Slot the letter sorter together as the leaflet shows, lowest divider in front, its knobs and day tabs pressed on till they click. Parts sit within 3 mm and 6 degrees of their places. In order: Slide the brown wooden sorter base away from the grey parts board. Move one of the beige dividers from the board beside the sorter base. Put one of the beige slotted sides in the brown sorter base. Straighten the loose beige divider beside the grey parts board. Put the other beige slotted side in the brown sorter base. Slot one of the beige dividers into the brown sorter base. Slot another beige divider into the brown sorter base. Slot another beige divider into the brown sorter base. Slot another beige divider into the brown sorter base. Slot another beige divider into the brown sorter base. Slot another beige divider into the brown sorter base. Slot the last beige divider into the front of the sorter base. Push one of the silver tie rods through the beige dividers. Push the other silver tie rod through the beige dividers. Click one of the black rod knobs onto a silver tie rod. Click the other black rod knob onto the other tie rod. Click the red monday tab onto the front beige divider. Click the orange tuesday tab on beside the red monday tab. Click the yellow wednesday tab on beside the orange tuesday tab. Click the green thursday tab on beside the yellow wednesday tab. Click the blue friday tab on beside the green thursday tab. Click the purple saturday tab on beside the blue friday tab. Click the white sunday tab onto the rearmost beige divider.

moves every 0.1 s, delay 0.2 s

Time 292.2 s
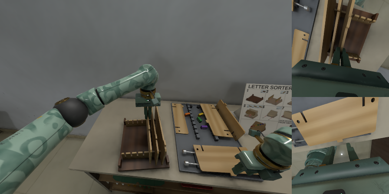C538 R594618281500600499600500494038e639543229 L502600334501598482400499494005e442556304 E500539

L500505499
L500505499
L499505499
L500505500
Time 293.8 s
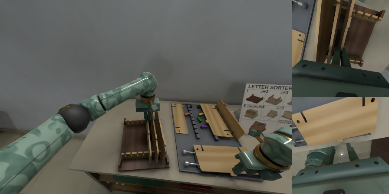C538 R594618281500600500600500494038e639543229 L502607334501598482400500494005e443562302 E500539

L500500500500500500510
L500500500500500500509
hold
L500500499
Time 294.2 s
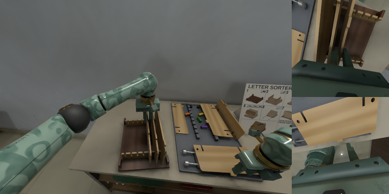C538 R594618281500600499600500494038e639543229 L502608334500598482400499494015e443562302 E500539

R499502499 L500496499
R499507499 L500490499
R500513498 L500478500500500499500
R500519497 L501465501
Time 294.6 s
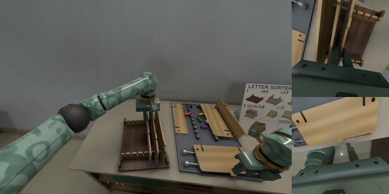C538 R593619281500600500600500494038e639543229 L502607334501598482400499494014e443562302 E500539

R499519496 L510455505502500493520
R499516497 L526450510504501483500e503489501
R499510498 L537455515506501474500
L543464518506501470500
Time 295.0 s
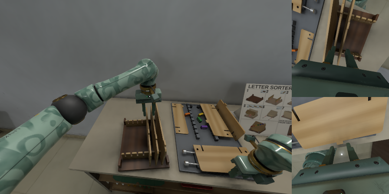C538 R593626280500600499600500495038e639543231 L505592336508598484400507494034e442554304 E500539

L538475517506501472500
R500499500 L527485512504501480500
L515493506502500488500
L506498502501500495500
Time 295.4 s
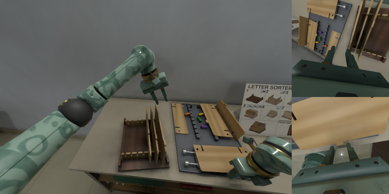C538 R593628280500600499600500495038e639543233 L520578342544589491410544498034e446557304 E500539

hold
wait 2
L500499500
R500501500
R500502500
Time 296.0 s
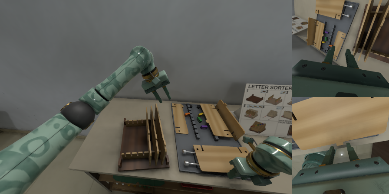C538 R593628280500600500600500495038e639544233 L523577343550586492413550499034e447559303 E500539

R500504500
R500505500
R500505500
R500505499
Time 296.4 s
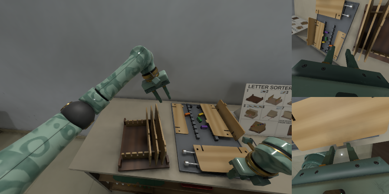C538 R593630280500600499600500494038e639544233 L523577344550586492413550499034e447559303 E500539

R500504499
R500504501
R500503502
R500501503
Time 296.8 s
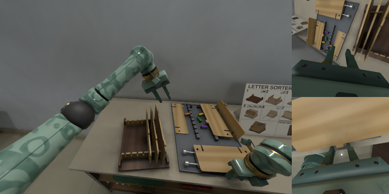C538 R593632280500600499600500495038e639544234 L523577344550586492413550499034e447559303 E500539

R500500502
hold
hold
R500499500500500500462
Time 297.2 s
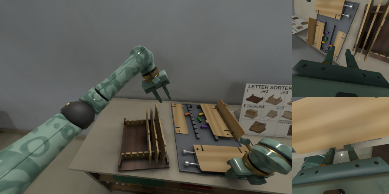C538 R593632281500600499600500495038e638544236 L523577344550586492413550499034e447559303 E500539

hold
hold
hold
hold
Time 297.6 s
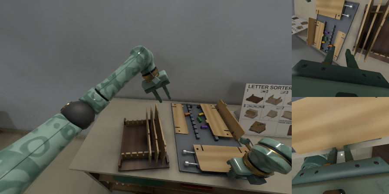C538 R593632281500600499600500495021e638544236 L523577344550586492413550499034e447559303 E500539

hold
R500495499496500500500
R500491499491500501500
R500486501487500501500
R499484502485500501500
R498480504485501501500
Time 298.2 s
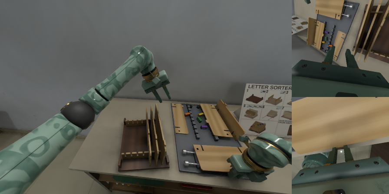C538 R593630281499600491600501494021e638543238 L523577344550586492413550499034e447559303 E500539

R498479505487502501500
R497478506489503501500e495500517
R494480506490504501500e496498516
R492481507492506501500e495497516
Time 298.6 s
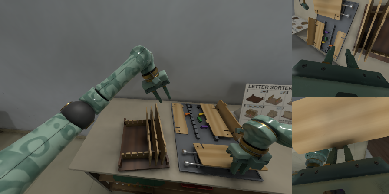C538 R593622283497596471600501492021e637542246 L523577343550586492413550499034e447559303 E500539

R491481509494507500500
R490482509494508501500
R490483509494508501500 L500500499
R491485509495507501500
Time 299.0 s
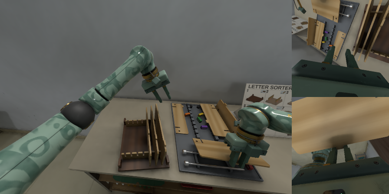C538 R590614286493592460599500483021e635540253 L523577344550586492413550499034e447559303 E500539

R493488507496505501500
R496492504498503501500
hold
hold
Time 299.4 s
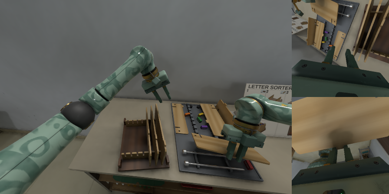C538 R586609290487588455597501474021e633539257 L523577343550586492413550499034e447559303 E500539

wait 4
R500500500
hold
hold
R500500499
hold
R499499500
R495495503499503500500
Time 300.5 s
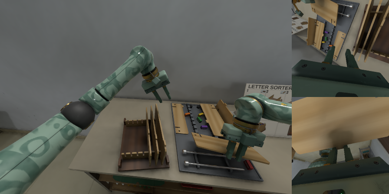C538 R586609290487588455597501474021e633539258 L523577343550586492413550499034e447559303 E500539

R489491507497506500500
R481486512494511502500
R475483517493514503500
R472480520492516503500
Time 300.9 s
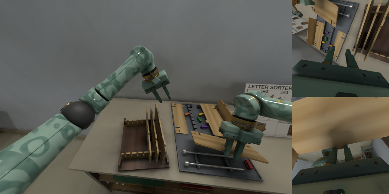C538 R583607292484587453595500468021e632539260 L523577343550586492413550499034e447559303 E500539

R471479521492517504500
R471480522493518505500
R471482522493518506500
R470484522493518506500
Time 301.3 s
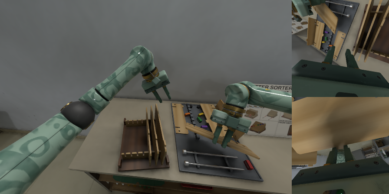C538 R572599300468580449585500447021e627539268 L523577343550586492413550499034e447559303 E500539

R468486523493519507500
R467487524494520507500
R467488524495521508500
R467488524495522509500e496507505
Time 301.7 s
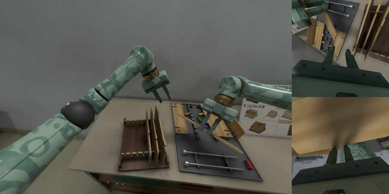C538 R559593310448570452568500427021e623541274 L523577343550586492413550499034e447559303 E500539

R467489524495522509500
R465490521496523508500
R463493518498524507500
R462495515499524507500
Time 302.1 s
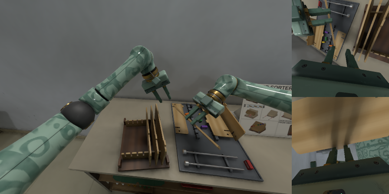C538 R545588320428560466543500410021e621544277 L523577343550586492413550499034e447559303 E500539

R463495514500524506500
R470496511500520505500
R480496507500514504500
R490498503500507502500
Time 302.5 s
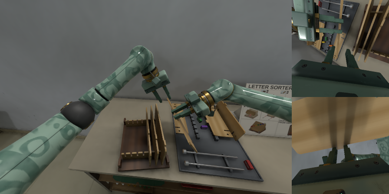C538 R530586327415553491511500401021e621548276 L523577343550586492413550499034e447559303 E500539

hold
hold
R500499499
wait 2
L503505500
L506512501
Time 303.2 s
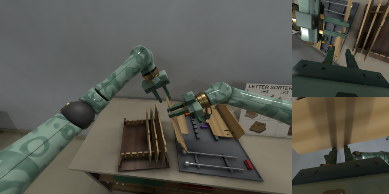C538 R526585328414550499502500400021e621549276 L523577343550586492413550499034e447559303 E500539

L509517501
L510520502501499500500
L510519501
L510517500
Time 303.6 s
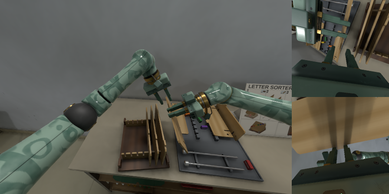C538 R526585328414550499502500400021e621549276 L525581344550586492413550499034e449561302 E500539

L508514500
L507511499
L504506499
hold
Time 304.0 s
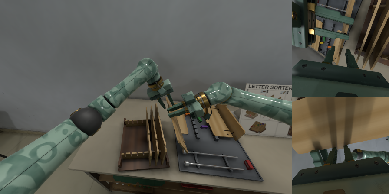C538 R526585328414550499502500400021e621549276 L529589344550586492413550498034e453564300 E500539

hold
L499499500500500500466
hold
hold
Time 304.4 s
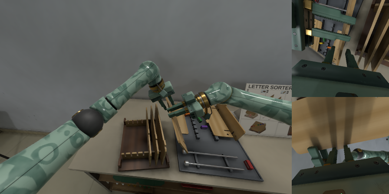C538 R526585328414550499502500400021e621549276 L530591344550586493413550498034e454565300 E500539

hold
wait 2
R500500499500500500515
hold
hold
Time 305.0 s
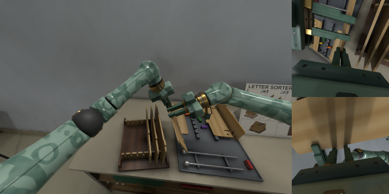C538 R526585328414550499501500400021e621549276 L530591344550586492413550498005e454565300 E500539

hold
R502498500
R507495500
R516490500
R525485499
